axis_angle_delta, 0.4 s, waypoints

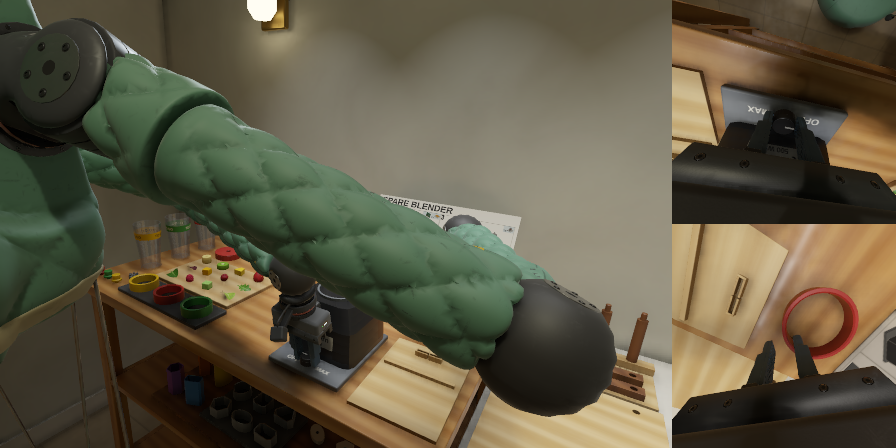R 530 -710 65, 0 0 -100, 90 43 0, 26. L 335 -428 38, 20 -6 -98, 30 95 0, 31. Base. Camera -314 -654 524, 93 25 -28, 27 -96 3

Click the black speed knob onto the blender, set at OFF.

right position: 0.0 0.0 0.0; rotation: 0.42 0.90 -0.10 0.8
left position: 0.0 0.0 -0.8; gripper: 1.7
base: 0.0 0.0 0.0
